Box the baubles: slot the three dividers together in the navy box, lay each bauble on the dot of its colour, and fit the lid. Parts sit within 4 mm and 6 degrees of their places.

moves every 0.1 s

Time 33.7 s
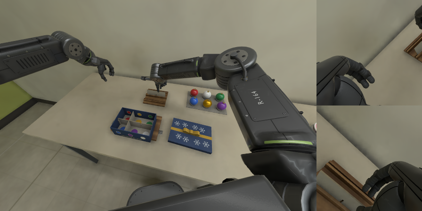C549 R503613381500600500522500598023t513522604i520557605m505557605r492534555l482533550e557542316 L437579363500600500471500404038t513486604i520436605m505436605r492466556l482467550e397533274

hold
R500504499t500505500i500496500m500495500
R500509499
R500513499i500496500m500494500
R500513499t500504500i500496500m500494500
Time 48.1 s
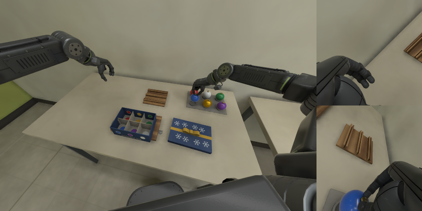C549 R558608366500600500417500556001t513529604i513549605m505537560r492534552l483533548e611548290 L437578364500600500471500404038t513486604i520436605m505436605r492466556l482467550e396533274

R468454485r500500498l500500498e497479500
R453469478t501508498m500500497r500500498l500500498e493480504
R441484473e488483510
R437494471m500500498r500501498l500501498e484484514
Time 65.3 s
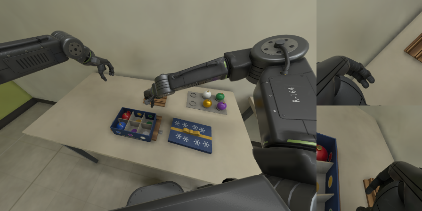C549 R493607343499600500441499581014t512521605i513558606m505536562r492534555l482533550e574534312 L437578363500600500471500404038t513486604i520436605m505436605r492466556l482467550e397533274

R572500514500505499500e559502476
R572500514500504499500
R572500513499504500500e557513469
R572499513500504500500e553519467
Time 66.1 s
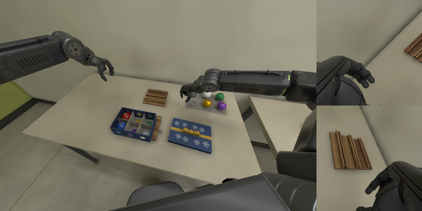C549 R541607353499600500450499586014t512521605i513558606m505536562r492534555l482533550e610543290 L437578364500600500471500404038t513486604i520436605m505436605r492466556l482467550e396533274

R571499514500504499500
R571499514500504499500
R570501513500505499500
R569502513500505500500
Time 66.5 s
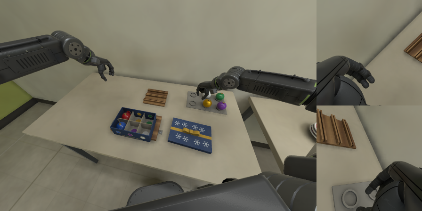C549 R565607358499600500454500589014t512521605i513558606m505536562r492534555l482533550e619548279 L437578364500600500471500404038t513486604i520436605m505436605r492466556l482467550e396533274

R560507511500504500500
R544513508
R526514504
R512510502
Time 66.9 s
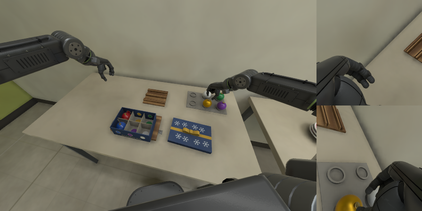C549 R579611361499600500456500590014t512521605i513558606m505536562r492534555l482533550e621551274 L437578364500600500471500404038t513486604i520436605m505436605r492466556l482467550e396533274

hold
hold
hold
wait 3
R497498498
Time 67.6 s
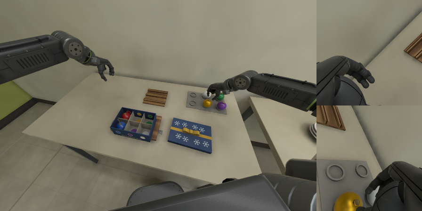C549 R580612361499600500456500590014t512521605i513558606m505536562r492534555l482533550e621551274 L437578364500600500471500404038t513486604i520436605m505436605r492466556l482467550e396533274

hold
hold
hold
hold
R499506499t500505500i500493500
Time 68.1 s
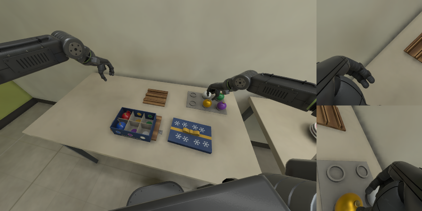C549 R579612361499600500456500590013t512521605i513558606m505536562r492534555l482533550e621551274 L437578364500600500471500404038t513486604i520436605m505436605r492466556l482467550e396533274

R499513499
R500517499t500505500i501493500
R500515499t500505500i501493500
Rt500504500i501493500
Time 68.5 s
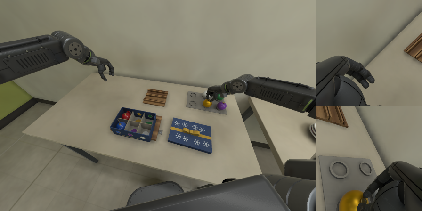C549 R579617361499600500456500590003t513527605i513549606m505536562r492534555l482533550e621552275 L437578364500600500471500404038t513486604i520436605m505436605r492466556l482467550e396533274

R500504499t500505500i501493499
Rt500504499i501494498
Rt501508497i502491496m500500498r500500498l500501498
Ri501491496m500500497l501500498
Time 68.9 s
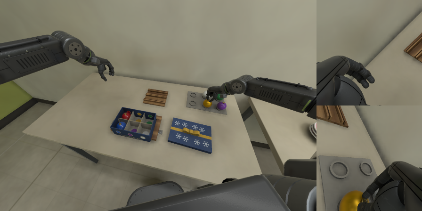C549 R579617361499600500456499590002t513527605i514547606m505536561r492534554l482533549e621552276 L437578364500600500471500404038t513486604i520436605m505436605r492466556l482467550e397533274

R500500498t501510497i501490497r500500497l501500498
R500489498m500500497l501500498
R500475498
R495457498t501507498m500500497r500500498l500500498
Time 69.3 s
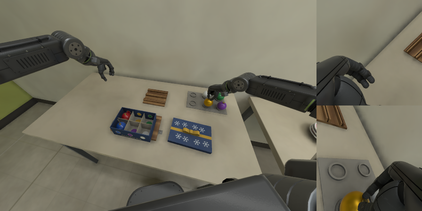C549 R579613361499600500457500590001t513528604i513547606m505536558r492533552l483533547e621552275 L437578364500600500471500404038t513486604i520436605m505436605r492466556l482467550e396533274

R486447495t501506499i501493498
R469454490m500501499r499501499l500501499
R454467486i501494498
R442483483t501507498i501493498e490487517
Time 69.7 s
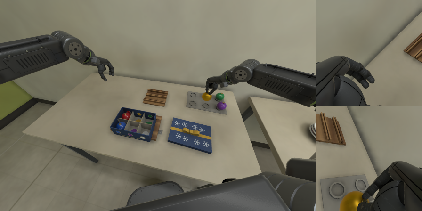C549 R568599358500600500457500590002t513527605i513547606m505537556r491534550l482534545e621549274 L437578364500600500471500404038t513486604i520436605m505436605r492466556l482467550e396533274

R436492481t501508498r500501500
R434497480500500500500t501509497i501492497
R433499480i502490497m500500499r500501499
R433500480t501509497l500500499
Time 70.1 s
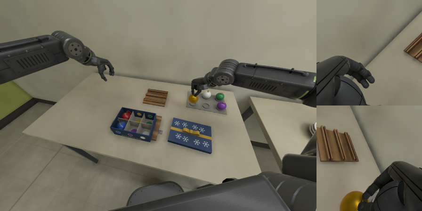C549 R546598352500600500457500590001t513528604i514547606m505537556r492535550l482534545e616545282 L437578364500600500471500404038t513486604i520436605m505436605r492466556l482467550e396533274

R433500480r500501498e470485536
R434500480m500500499e465483537
R433500480
R433500479
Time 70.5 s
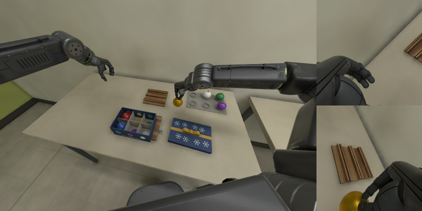C549 R524598345500600500457500590001t513528604i514546606m505537555r492536548l482534544e605540295 L437578364500600500471500404038t513486604i520436605m505436605r492466556l482467550e397533274

R433500480
R434500480e445491535
R434500480e441492532
R434500480e439492528
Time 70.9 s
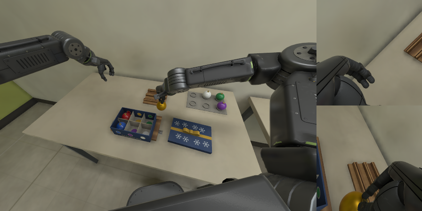C549 R502598339500600500457500590001t513528604i514546606m505537555r492536548l482534544e588536306 L437578364500600500471500404038t513486604i520436605m505436605r492466556l482467550e397533274

R434500480e437495524
R435500480e436498520
R438499481e438500515
R448500483e446499509
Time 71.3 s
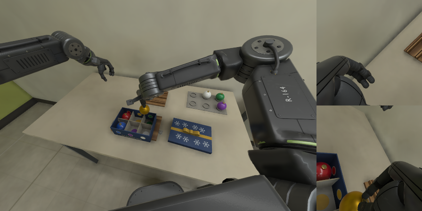C549 R480599333500600500457500590001t513528604i514546606m505537555r492536548l482534544e567535314 L437579364500600500471500404038t513486604i520436605m505436605r492466556l482467550e397533274

R461500487e460501505
R478499492
R490499496t502508498i501492497
Rt502506499i500494498m500500501r500500501
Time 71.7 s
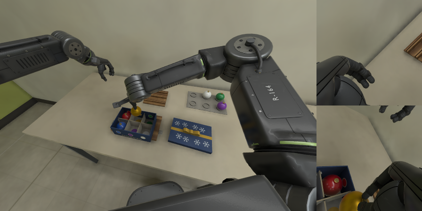C549 R472598330500600500457500590001t513528605i514546606m505537555r492536548l482534544e556534315 L437578363500600500471500404038t513486604i520436605m505436605r492466556l482467550e397533274

Rr500499501l500500501
Rm500500502r500499502
hold
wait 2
R503500499
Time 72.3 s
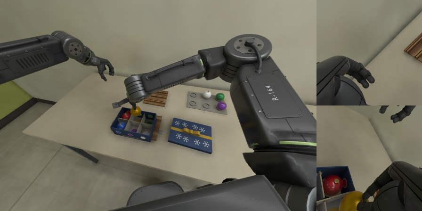C549 R472598330500600500457500590002t514528605i513547606m505537557r492535550l482534545e556535315 L437578364500600500471500404038t513486604i520436605m505436605r492466556l482467550e397533274

hold
hold
Rt499507498l501500501
hold
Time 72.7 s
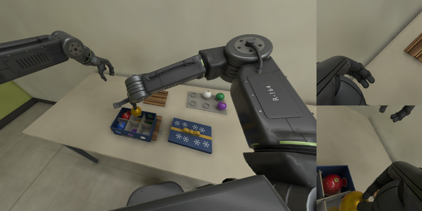C549 R473599330500600500457500590002t514528605i513547606m505537557r492535550l482534546e557535315 L437578364500600500471500404038t513486604i520436605m505436605r492466556l482467550e397533274

hold
R499506500
R497513500
R497524500
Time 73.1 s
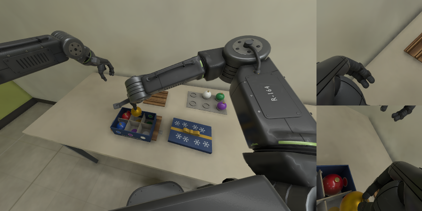C549 R472600331500600500457500590001t513528605i513547606m505537557r492535551l482534546e556536315 L437578364500600500471500404038t513486604i520436605m505436605r492466556l482467550e397533274

R498531499
R500535499
R500533499e492518503
R501527499e493514502
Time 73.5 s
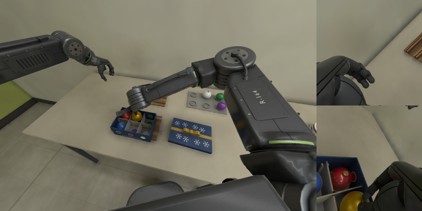C549 R471611331500600500457500590001t513528605i513547606m505537557r492535551l482534546e554542317 L437578363500600500471500404038t513486604i520436605m505436605r492466556l482467550e397533274

R501520499e497512502
R501512499e497508501
R501507499e500507501
Re498503500
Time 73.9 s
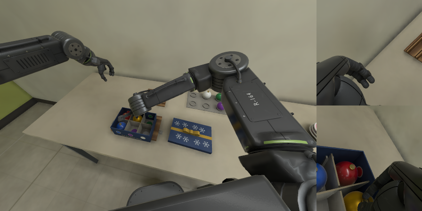C549 R471617331500600500457500590001t513528605i513547606m505537557r492535551l482534546e553546317 L437578363500600500471500404038t513486604i520436605m505436605r492466556l482467550e397533274

hold
hold
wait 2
Rt501503499i501497499
Rt501500500i500499500
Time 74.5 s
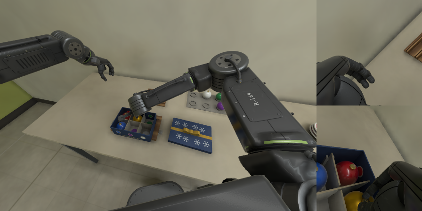C549 R471617331500600500457500590002t513528605i513547606m505537557r492535551l482534546e552545317 L437578364500600500471500404038t513486604i520436605m505436605r492466556l482467550e397533274

Rt500499500i500501500
Rt500498500i500502500
Rt500498500i500502500
Rt500498500i499505500
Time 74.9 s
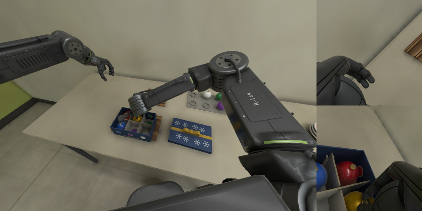C549 R471617331500600500457500590004t513525605i514546606m505537557r492535551l482534546e552545317 L437578364500600500471500404038t513486604i520436605m505436605r492466556l482467550e397533274

Rt500493499i498514498m500500502r500500502l500500501
Rt500492499i498519497m500499504r500499502l500499502
Rt500496499i499516495m500500502r500499503l500499502
Rt500501500i500505499m500500502l500499502
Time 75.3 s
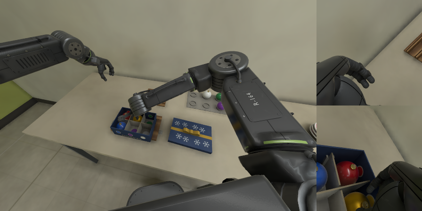C549 R471617331500600500457500590019t513518604i512562603m505537560r492534553l482533548e552545317 L437578364500600500471500404038t513486604i520436605m505436605r492466556l482467550e397533274

R501498499i500496502m500500502r500500502
R501494499i501494502l500500502
R502486500m500500502r500500501
R504475501i500498500
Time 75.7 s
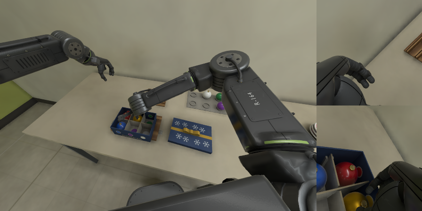C549 R472615331500600500457500590014t513521604i513558605m505536562r492534555l482533550e553544317 L437578363500600500471500404038t513486604i520436605m505436605r492466556l482467550e397533274

R516472506500502500500
R534476514500505500500
R551484521500507500500e546490493
R561492526500508500500e553493490
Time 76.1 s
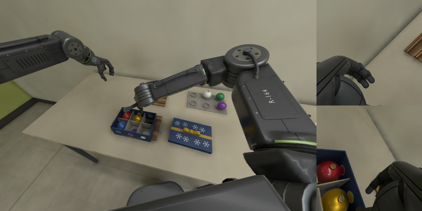C549 R481608335500600500461500592014t513521604i513558605m505537562r492534555l482533550e563540316 L437578364501600500471500404038t513486604i520436605m505436605r492466556l482467550e397533274

R565496527500508500500e554498487
R566499528500509500500e553501484
R566499528500509500500e552502481
R567499528500509499500e548504479
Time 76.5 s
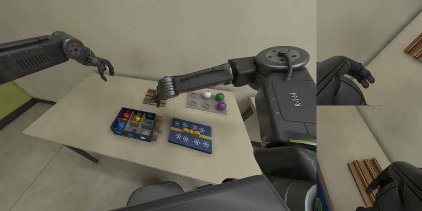C549 R502607345499600500470500595014t513521604i513558605m505537562r492534555l482533550e581540310 L437579363500600500471500404038t513486604i520436605m505436605r492466556l482467550e397533274

R567499528500509499500e546505477
R566499528500509499500e542505476
R566499528500509500500e537505476
R566499528500509500500e532505477
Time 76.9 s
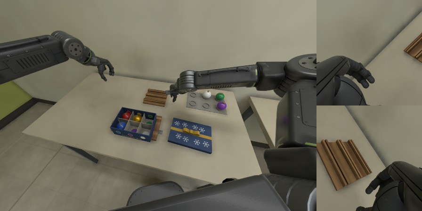C549 R524607354500600500480500598014t513521604i513558605m505537562r492534555l482533550e597541302 L437578364500600500471500404038t513486604i520436605m505436605r492466556l482467550e397533274

R566499528500509500500e531505476
R566499527500509499500e525506479
R566499528501509499500e521506481
R566499528501509499500e518507483
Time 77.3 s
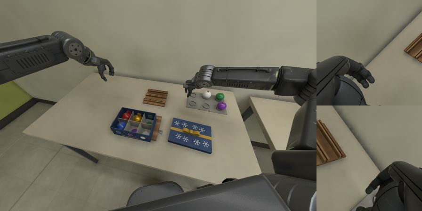C549 R547607364499600500490500599014t513521604i513558605m505537562r492534555l482533550e606543294 L437578364500600500471500404038t513486604i520436605m505436605r492466556l482467550e396533274

R566499528500509499500e514506486
R565499528500509500500e510506490
R565500527500509500500e506504494
R564502527501510500500
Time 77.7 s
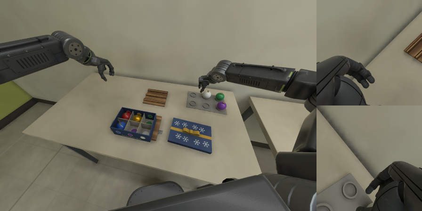C549 R569607374499600499500501600014t513521604i513558605m505537562r492534555l482533550e611545290 L437578364500600500471500404038t513486604i520436605m505436605r492466556l482467550e396533274

R555506523501508499500
R540512516
R523513510
R510509504
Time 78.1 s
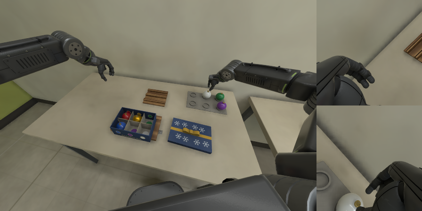C549 R584610381499600500507501600014t513521604i512558605m505537562r492534555l482533550e611547290 L437578364500600500471500404038t513486604i520436605m505436605r492466556l482467550e396533274

hold
hold
hold
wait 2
R498499499
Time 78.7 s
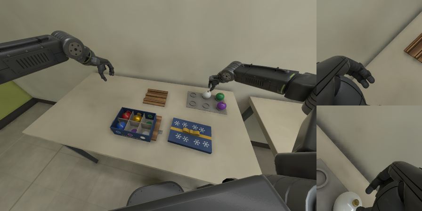C549 R585611381500600500507500600014t513521604i512558605m505537562r492534555l482533550e611548290 L437578364500600500471500404038t513486604i520436605m505436605r492466556l482467550e396533274

R497499499
hold
hold
hold
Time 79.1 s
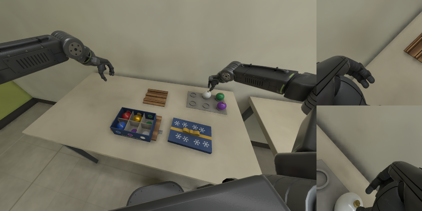C549 R585611381500600500507500600014t513521604i513558605m505537562r492534555l482533550e611547290 L437578364500600500471500404038t513486604i520436605m505436605r492466556l482467550e396533274

hold
R499506498t500504500i500495500
R499512498
R499516498500501500500t500504500i500495500
R500514499t500504500i501495500
